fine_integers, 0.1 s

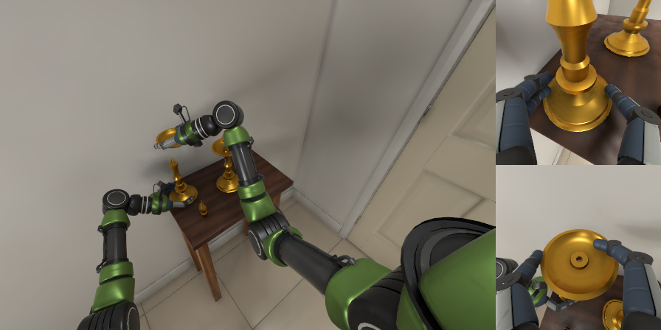R 738 -3 1088, 76 45 -47, 54 -84 8, 91, tips 0 -62 146, 12 30 145, -12 63 146. L 720 28 829, 59 -66 -46, -78 -62 -11, 80, tips 0 49 145, 12 -46 147, -12 -49 146. Base. Camera 112 -29 1478, 69 -26 -67, -36 -93 0
73757,-320,108808,-23935,-7760,-14785,9100,0,-6186,14572,1152,2969,14543,-1151,6278,14552,71972,2762,82926,21357,-11217,13732,7954,0,4907,14541,1152,-4608,14702,-1151,-4906,14623,0,0,0

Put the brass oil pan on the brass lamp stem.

72543,2299,105324,-23355,-8597,-14469,7617,0,-4629,14744,1152,2999,14523,-1152,3804,14685,71933,2776,82435,21430,-11235,13670,7883,0,4862,14585,1151,-4647,14702,-1152,-4651,14653,1,1,1
